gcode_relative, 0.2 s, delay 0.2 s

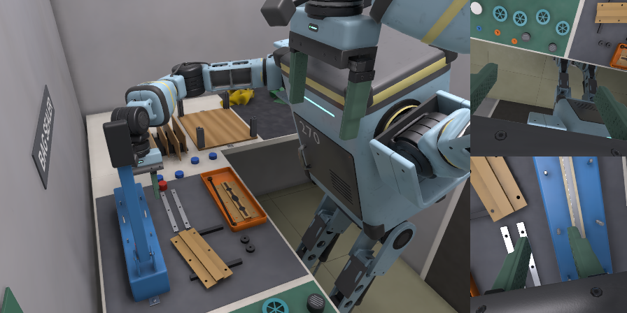R 553 -119 967, 0 22 -97, 100 0 0, 43. L 335 289 1344, 0 0 -100, 0 -100 0, 110. Base. Camera 592 634 1529, -31 -79 -53, -93 37 -1

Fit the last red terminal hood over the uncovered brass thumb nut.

T1 G91 G1 X-15.1 Y-46.1 Z-2.4 A-2.2 B-0.2 C-0.1 S42.8
